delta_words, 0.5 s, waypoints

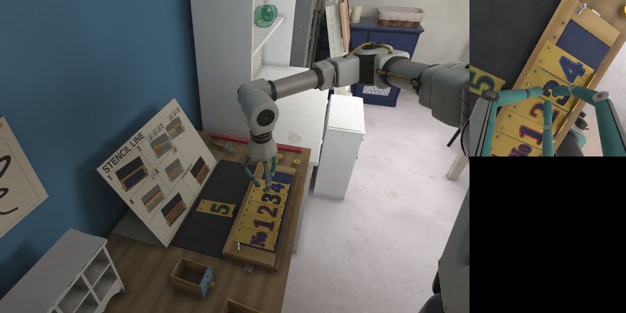R 82 632 683, 8 99 12, 95 -4 -29, 18, tips 0 -15 199, 13 8 199, -13 8 199. Base. Camera 716, -1 60 80, 100 2 0

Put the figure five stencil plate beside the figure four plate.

R left 95 down 20 near 32 tipnear 10 ccw 1 tipright 7 open 1t500500500i500500500m500500500 B500500500
